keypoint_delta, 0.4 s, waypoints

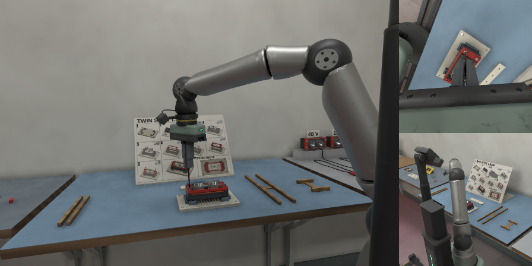R -40 179 681, 0 100 0, -74 0 67, 4. Base. Camera 318, 0 13 99, 100 3 0

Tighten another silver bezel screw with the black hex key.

R500498500486500497515500503 B500500500
